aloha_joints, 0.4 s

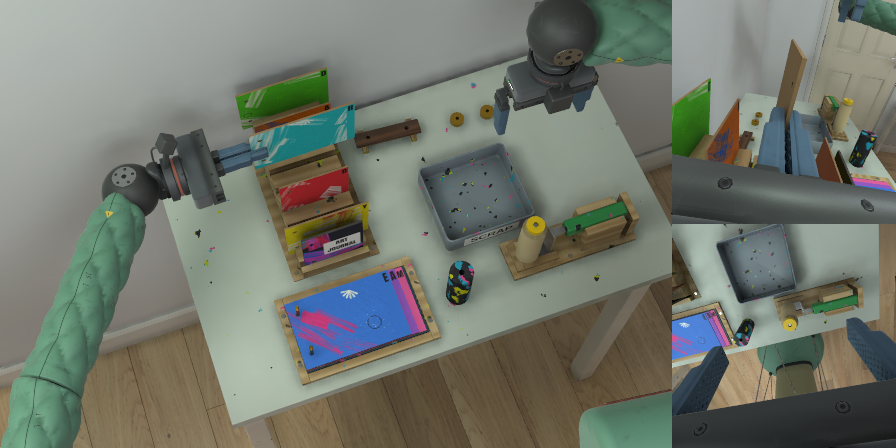R joints 101 40 -78 117 -74 103 -101, 635 -92 361, 0 0 -100, 0 -100 0, 110. L joints 79 67 -88 98 -1 58 -103, 771 302 240, 4 -100 0, -100 -4 -6, 2. Torso joints 614. Base. Camera -30 371 1708, 40 -9 -91, -30 -95 -4
[1.381, 1.175, -1.541, 1.703, -0.009, 1.005, -1.798, 0.02, 1.762, 0.701, -1.364, 2.037, -1.292, 1.794, -1.759, 1.00, 0.614, 0.000, 0.000, 0.000]

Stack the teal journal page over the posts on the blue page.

[1.381, 1.234, -1.554, 1.789, -0.003, 0.979, -1.684, 0.00, 1.763, 0.701, -1.363, 2.039, -1.292, 1.794, -1.758, 1.00, 0.614, 0.000, 0.000, 0.001]
